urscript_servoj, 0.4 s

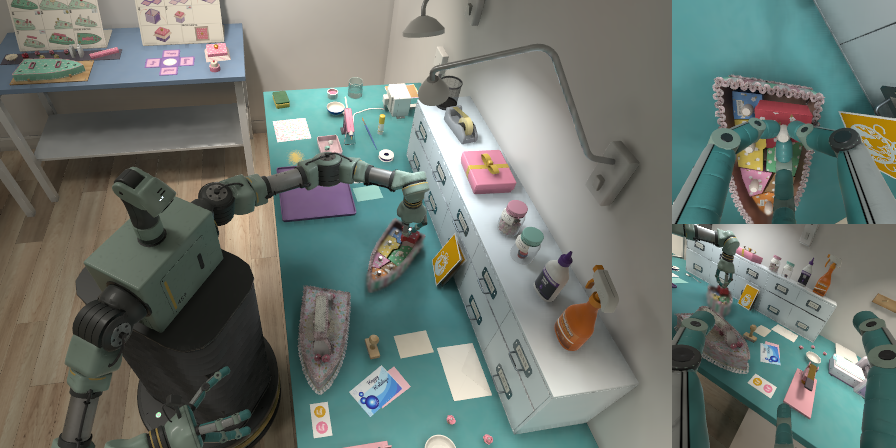R joints 4 47 23 138 -98 65 -118, 400 -216 275, 57 82 -7, 81 -58 -12, 142, tips 0 -82 147, 71 41 147, -71 41 147. L joints 79 61 -69 62 -145 115 -12, 531 586 98, 6 12 -99, 88 46 11, 9, tips 0 13 146, 12 -7 146, -10 -6 146. Torso joints 254. Base. Camera 717 -453 1304, -27 59 -76, 90 44 3
servoj([0.0779, 0.8217, 0.4001, 2.4159, -1.7037, 1.1293, -2.0577]) # right
rq_move(0) # right
set_thumb([0.000, -0.082, 0.147]) # right
set_index([0.071, 0.041, 0.147]) # right
set_middle([-0.071, 0.041, 0.147]) # right
servoj([1.3787, 1.0704, -1.1963, 1.0832, -2.5370, 2.0142, -0.2140]) # left
rq_move(239) # left
set_thumb([0.000, 0.013, 0.146]) # left
set_index([0.012, -0.007, 0.146]) # left
set_middle([-0.010, -0.006, 0.146]) # left
set_torso([0.254])
set_base([0.000, 0.000, 0.0000])

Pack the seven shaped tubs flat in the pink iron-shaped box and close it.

servoj([1.3502, 1.0458, -1.1839, 1.0254, -2.5225, 1.9653, -0.2209]) # left
rq_move(255) # left
set_thumb([0.000, 0.000, 0.139]) # left
set_index([-0.005, 0.002, 0.135]) # left
set_middle([0.006, 0.004, 0.135]) # left
set_base([0.000, 0.000, 0.0002])
